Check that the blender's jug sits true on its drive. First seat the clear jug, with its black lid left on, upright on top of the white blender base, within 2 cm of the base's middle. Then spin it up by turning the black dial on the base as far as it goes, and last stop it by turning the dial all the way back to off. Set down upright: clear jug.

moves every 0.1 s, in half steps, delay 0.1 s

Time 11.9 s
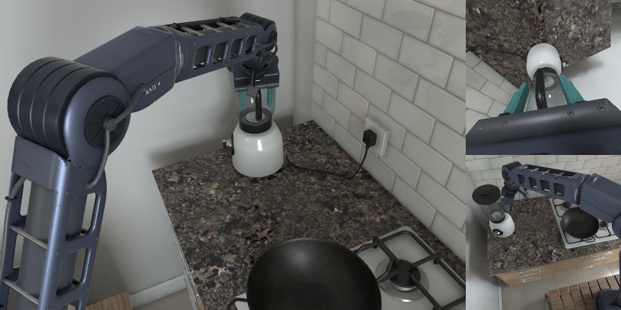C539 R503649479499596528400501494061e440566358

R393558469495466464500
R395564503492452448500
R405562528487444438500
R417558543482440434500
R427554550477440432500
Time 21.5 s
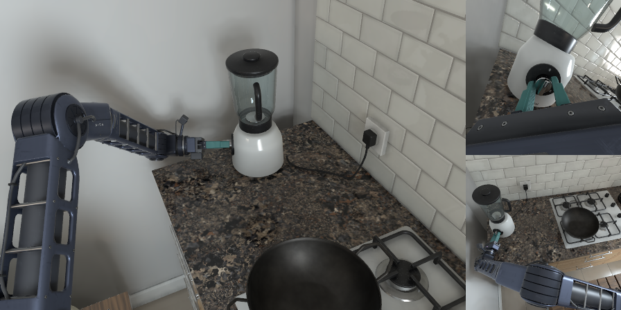C539 R482698506600506498502436423033e399610418

R502500501497500500500
hold
hold
hold
R500500500500500500500
hold
hold
hold
R500500500500500500528
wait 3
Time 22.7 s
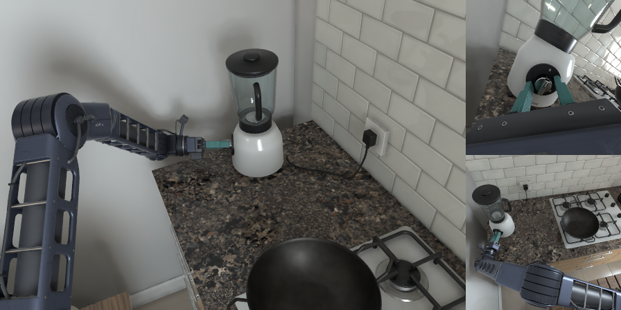C539 R482698506600506498502435424054e399610419

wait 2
R493498500
R476496499
R451492498
R424484495
R407476490
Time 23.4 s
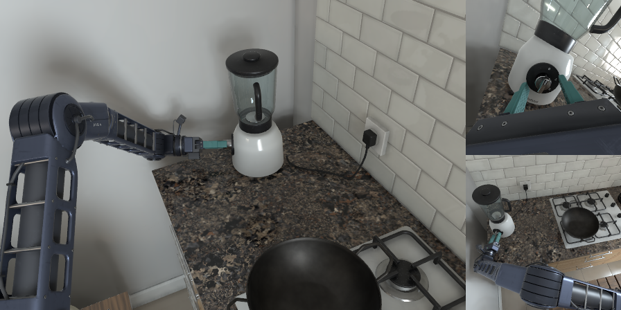C539 R479698506600506497502435424061e398609418

R402466483
R411460478
R424456475
R441460475
R457466480
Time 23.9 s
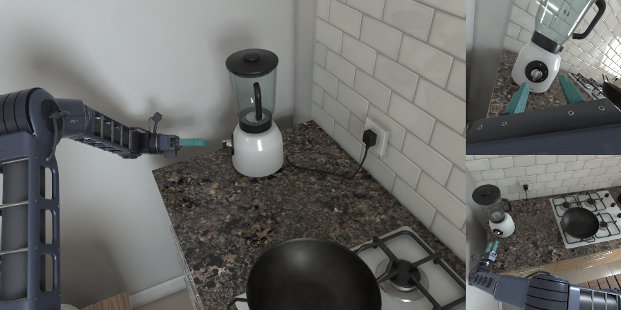C539 R461692502600506498502435424061e390603413

R472476484
R484486491
hold
R498498499
hold
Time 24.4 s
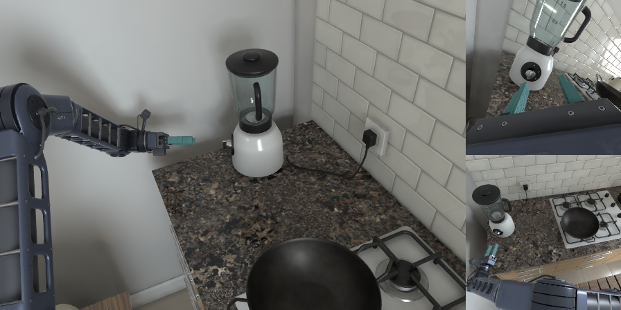C539 R455687500600506498502435424061e387598409

hold
hold
hold
hold
hold
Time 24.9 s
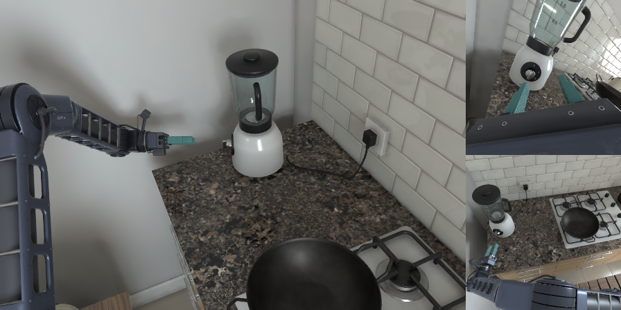C539 R455687499600506498502435424061e387598409

hold
hold
hold
hold
hold
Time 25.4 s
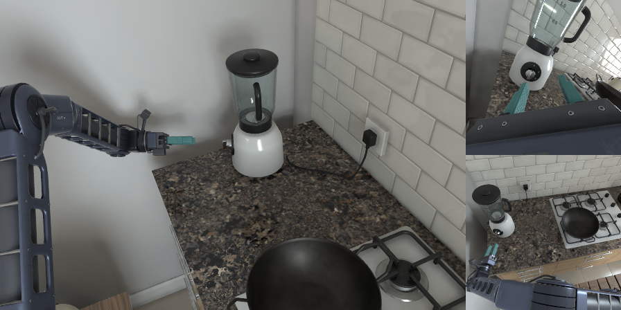C539 R455687499600506498502435424061e387598409

done
